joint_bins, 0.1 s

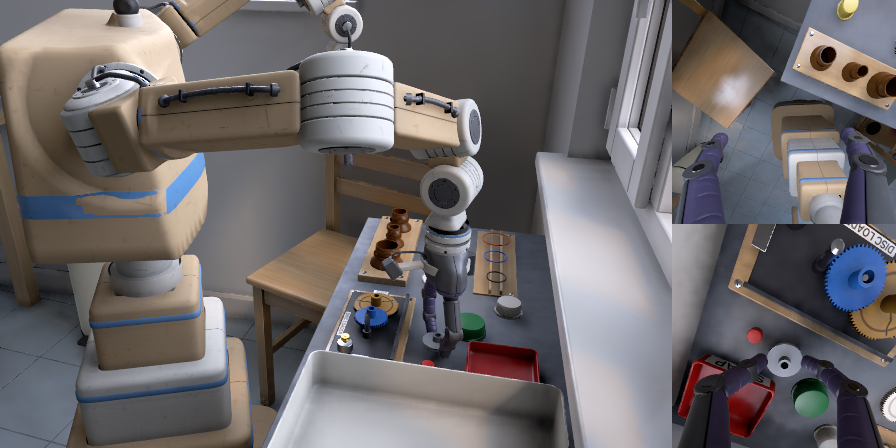R joints 110 37 -122 91 -67 13 53, 437 -328 786, 0 0 -100, 0 100 0, 36, tips 0 -26 145, 0 27 146. L joints 129 12 -113 100 -70 31 -93, 387 135 922, 0 0 -100, 0 -100 0, 126, tips 0 75 146, 0 -74 147. Torso joints 391. Base. Camera 160 -1008 1311, 17 89 -43, 98 -19 0

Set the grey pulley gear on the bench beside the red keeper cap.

129 126 123 128 132 130 130 44 128 128 128 128 128 128 128 128 128 128 128 128 128 255 128 128 128 128 128 128 128 128 128 128
